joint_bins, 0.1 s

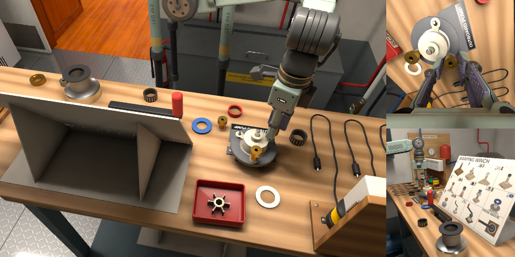R joints -87 106 80 96 73 98 101, 631 304 93, -1 0 -100, -92 39 0, 30. Torso joints 617. Base. Camera 1083 185 587, -63 -10 -77, -18 98 2

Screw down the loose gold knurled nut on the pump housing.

127 131 131 129 126 124 91 65 128 128 128 128
